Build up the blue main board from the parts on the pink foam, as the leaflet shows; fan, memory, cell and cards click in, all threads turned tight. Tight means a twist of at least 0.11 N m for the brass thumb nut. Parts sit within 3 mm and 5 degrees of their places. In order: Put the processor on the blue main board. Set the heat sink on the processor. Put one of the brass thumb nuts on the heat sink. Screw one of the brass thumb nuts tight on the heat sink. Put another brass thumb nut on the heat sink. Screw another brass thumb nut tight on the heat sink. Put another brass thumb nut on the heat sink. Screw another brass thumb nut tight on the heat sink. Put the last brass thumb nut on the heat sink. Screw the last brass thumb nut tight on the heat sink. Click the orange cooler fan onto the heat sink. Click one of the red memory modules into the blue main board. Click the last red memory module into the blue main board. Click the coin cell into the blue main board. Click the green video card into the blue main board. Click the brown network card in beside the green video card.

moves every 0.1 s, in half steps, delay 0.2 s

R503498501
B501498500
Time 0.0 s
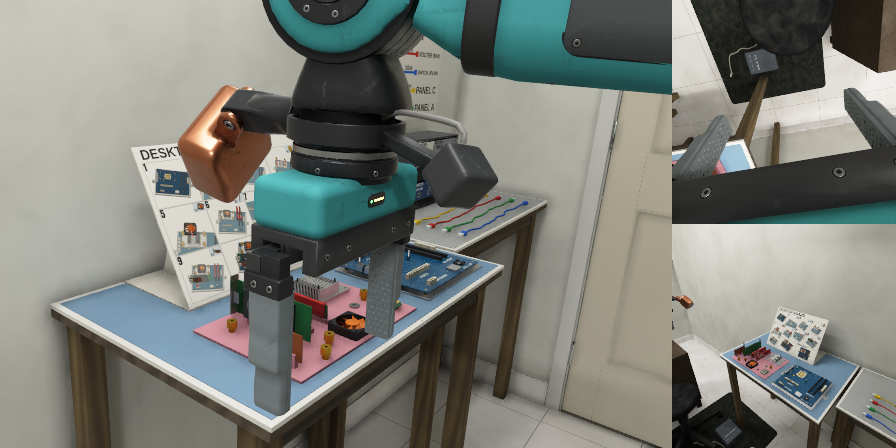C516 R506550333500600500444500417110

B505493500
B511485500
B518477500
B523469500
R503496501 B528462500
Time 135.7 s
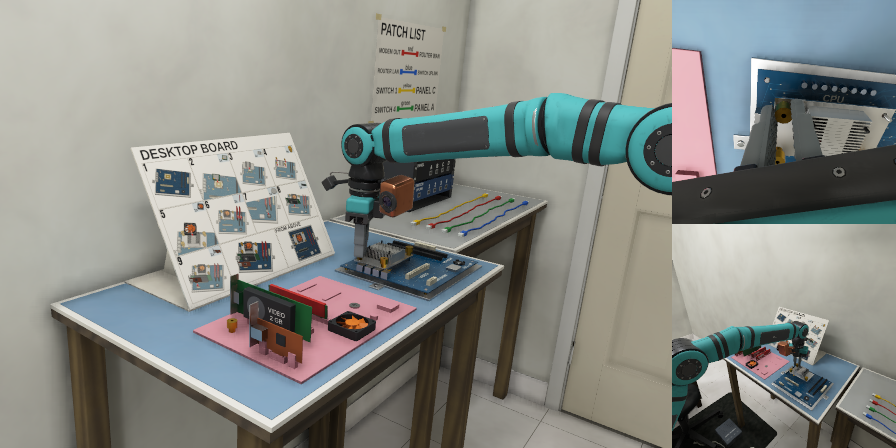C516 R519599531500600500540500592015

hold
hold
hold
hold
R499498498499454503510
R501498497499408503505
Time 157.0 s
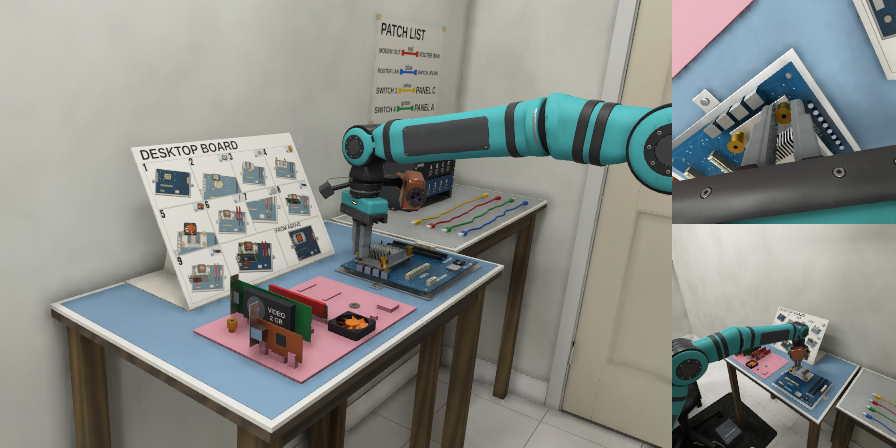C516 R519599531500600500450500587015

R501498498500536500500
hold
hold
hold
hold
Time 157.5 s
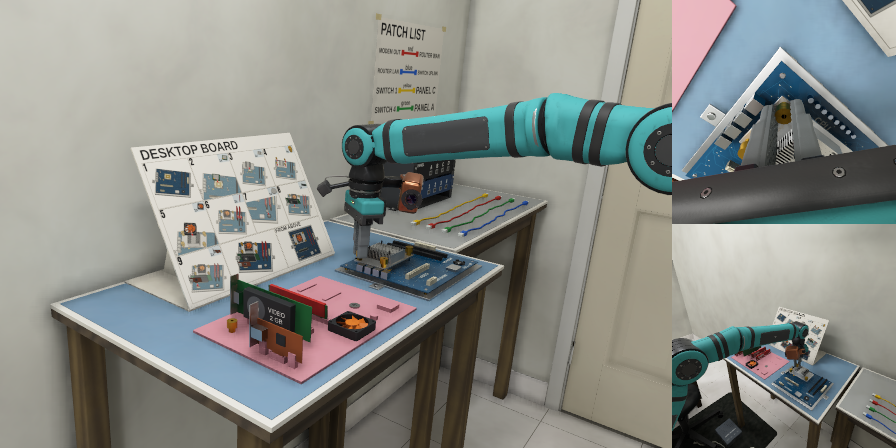C516 R519599531500600500469500595015

hold
R501498498500510500500
R501498498500518500500
R501498498500524500500
R501498498500526500500
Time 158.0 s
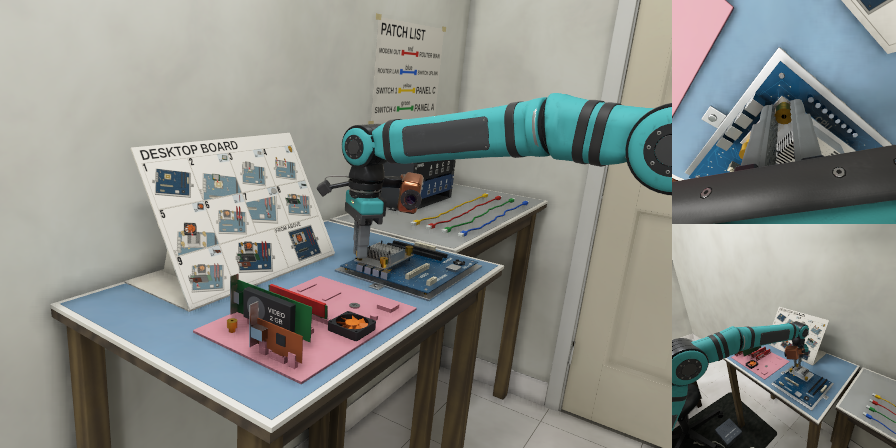C516 R519599531500600500473500596015

R500498498500520500500
hold
hold
hold
hold
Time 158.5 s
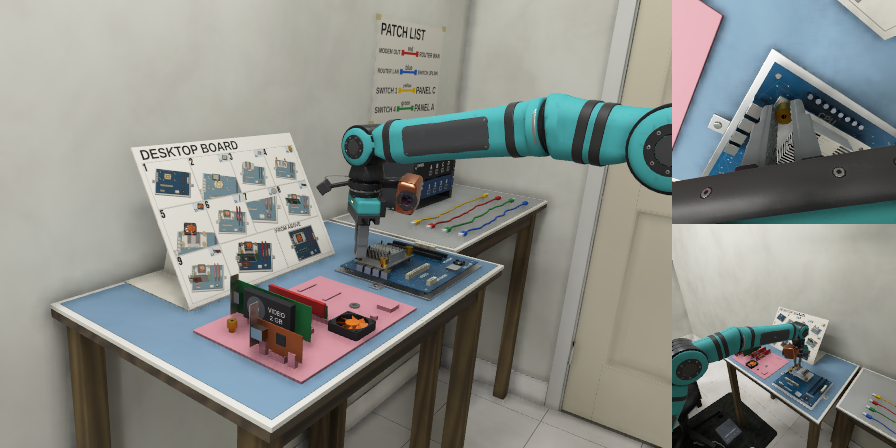C516 R519599531500600500484500599015

R500496498500502500510
R500496498500502500506
hold
hold
hold
R502482498
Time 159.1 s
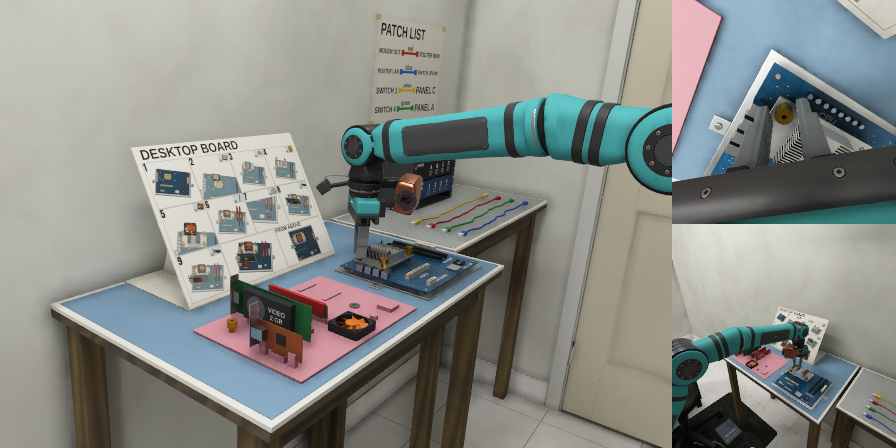C516 R519599531500600500485500599025

R501466496502498500500
R496446487502486500500
R487434476500470500500
R473442455500440500500
R461458437500414500500
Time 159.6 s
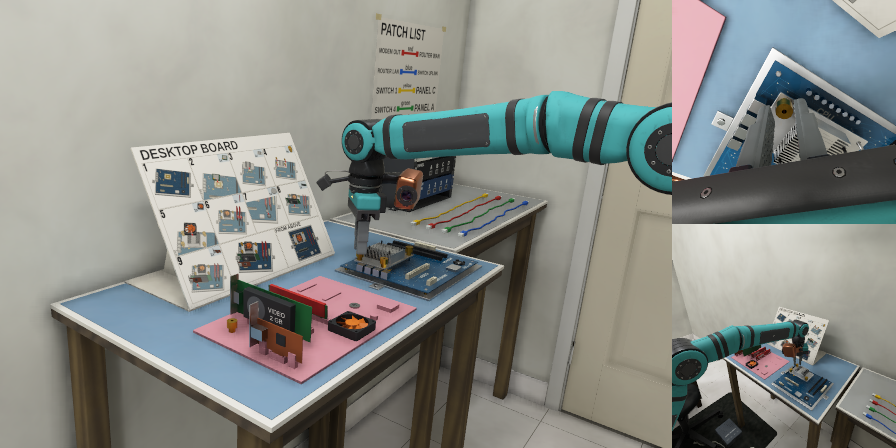C516 R519595530500600501482499598021

R453476423500394500500
R449486417500386500500
R447490416500382500500
R448490415500382500500
R447490416500380500500
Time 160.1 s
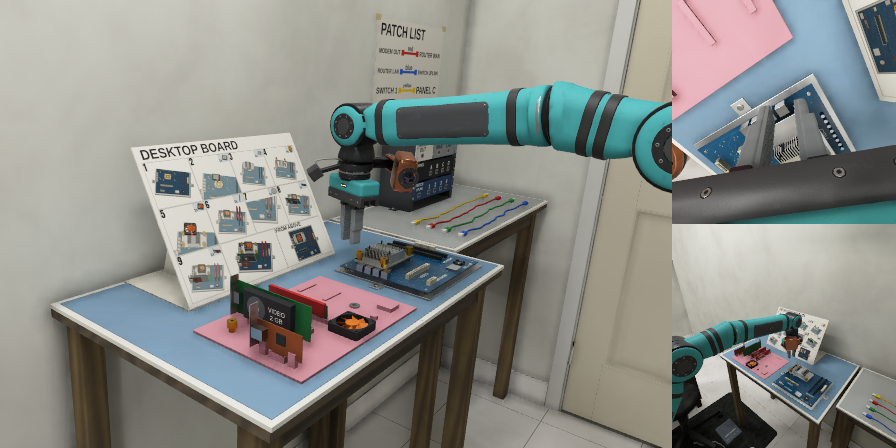C516 R511588518500600500431500572021

R448490415500380500500
R447490414500380500500
R446490414500380500500
R447490416500380502500
R449490416500380502500
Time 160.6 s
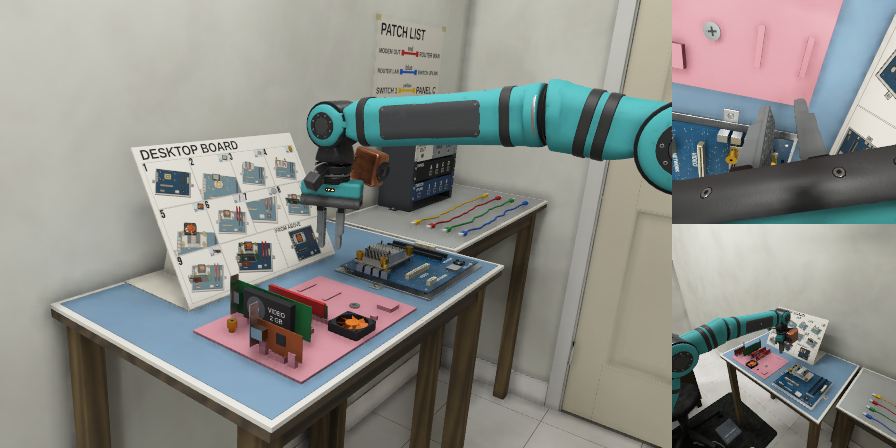C516 R502587504500600500401500510021

R449490417500382502500
R448490415500382500500
R447490414500382500500
R448492414500380500500
R448492415500380500500
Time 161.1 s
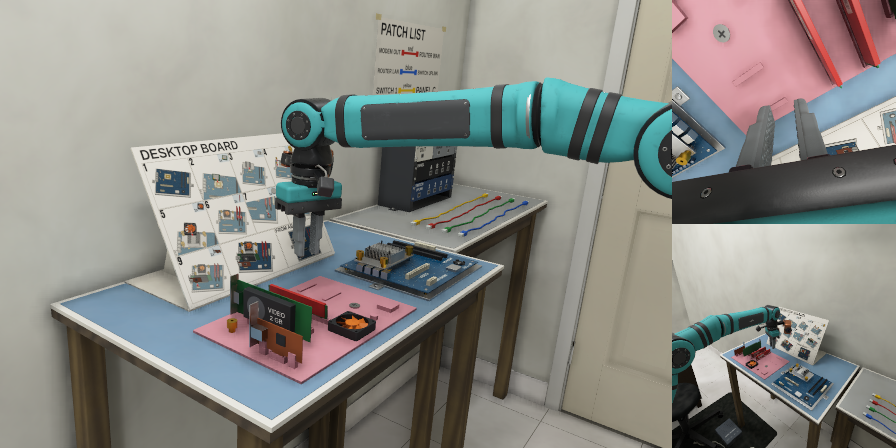C516 R492586488500600501422500437021

R449490416498380501500
R447490416498380501500
R448488416498380500500
R448490416498380500500
R450490416500382500500
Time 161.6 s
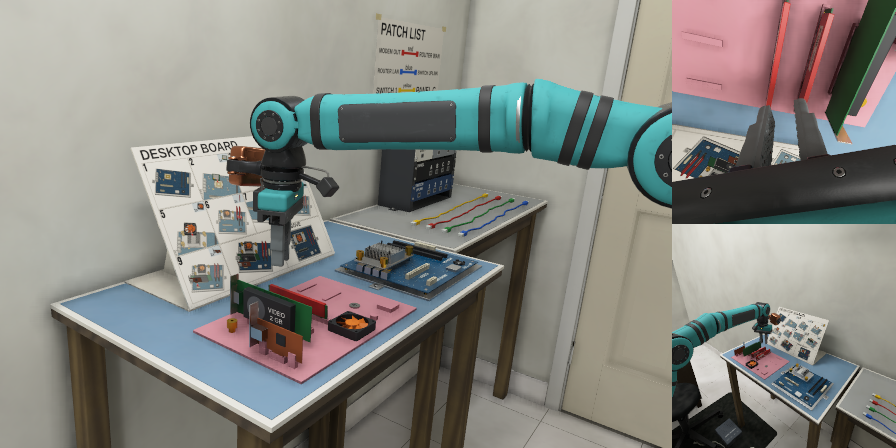C516 R481584471500600501497501400021

R450492418500382500500
R451500421500388500500
R460522437497408501500
R472544453497434500500
R486552475498460501500
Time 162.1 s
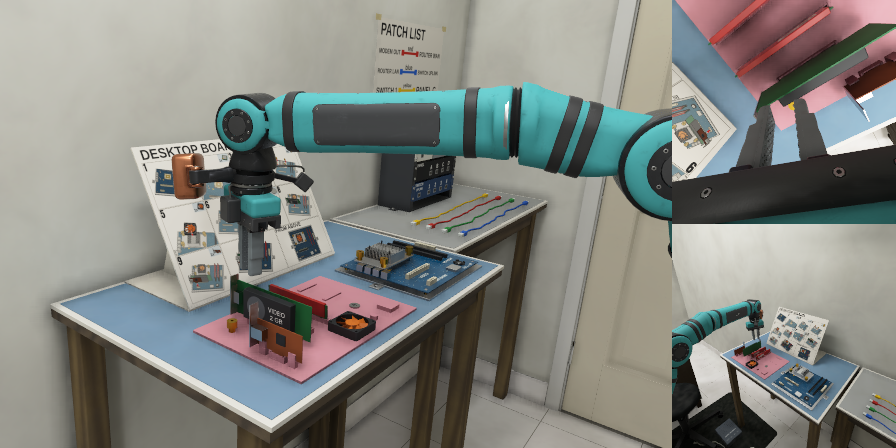C516 R472584457500600501562501422021

R495548486
R499530496
hold
hold
hold
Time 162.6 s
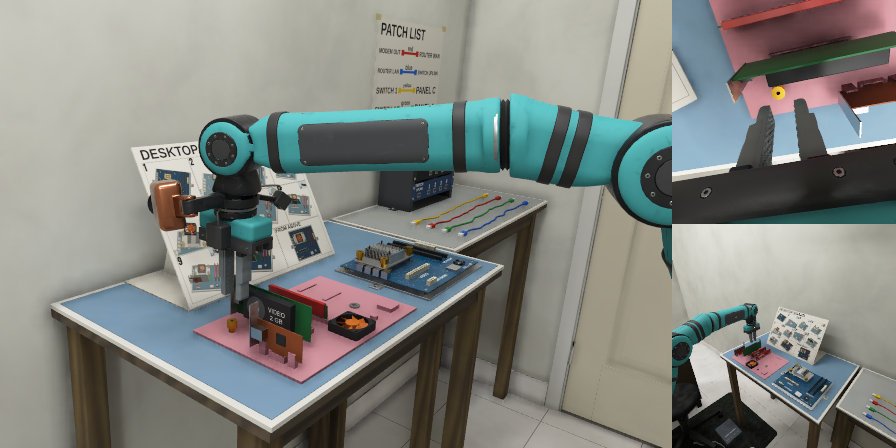C516 R468592451500600501583501444021

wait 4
R504496502
hold
hold
R502508503499500498509
R499520506
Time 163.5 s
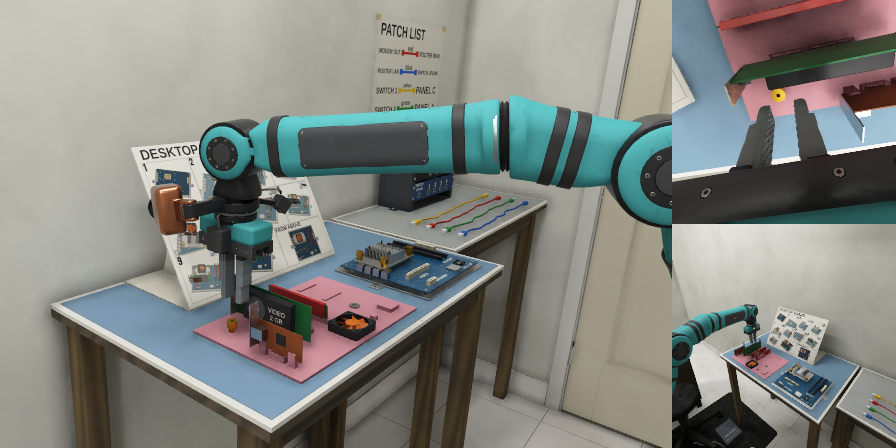C516 R468593451500600501583501444021

R497536507499502498500
R495546508
R497548507
R501544504
R501534502
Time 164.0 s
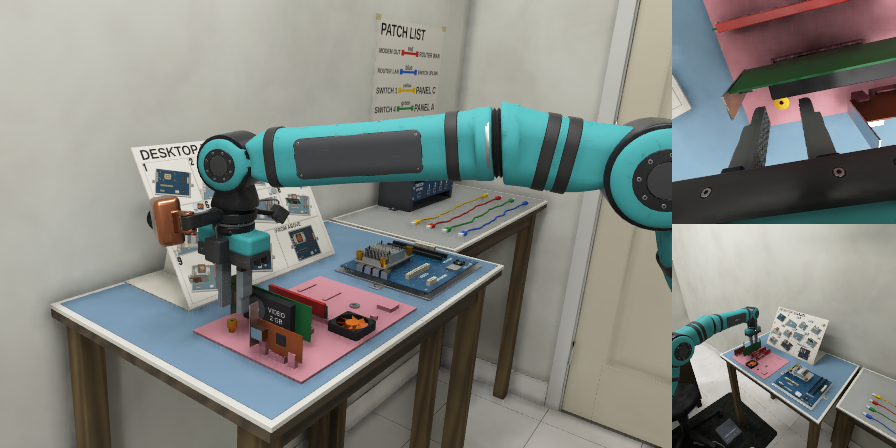C516 R467598452500600500582500443030

R503524501
R503514501
hold
hold
hold
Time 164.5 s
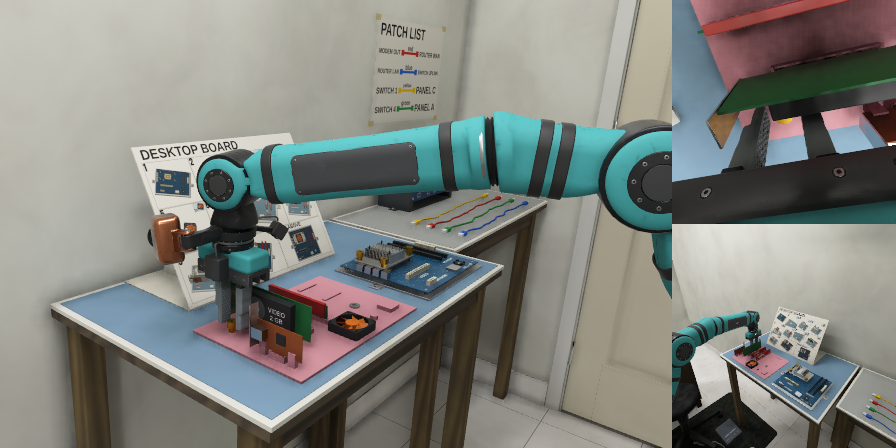C516 R467605452501600500582500443030

hold
R502496499501500502470
hold
hold
hold
R503490501
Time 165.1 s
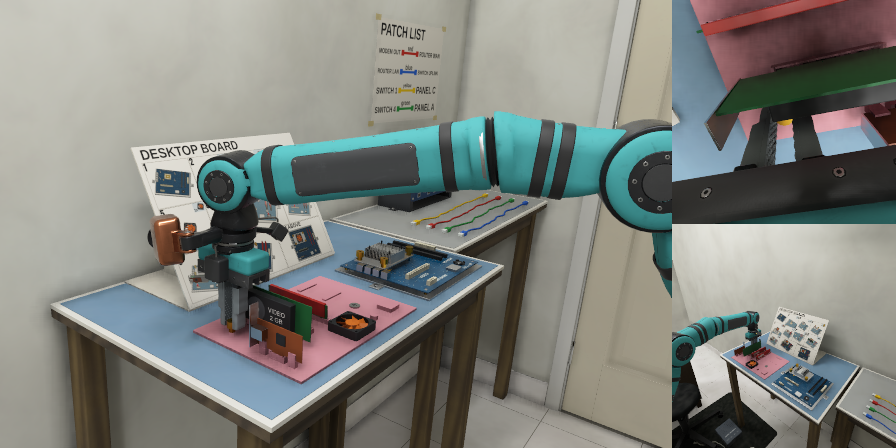C516 R467605452500600501582500443015

R503476501498500501500
R503450501
R503422501
R507394507500498500500
R515370518500494500500
R532372546500486500500
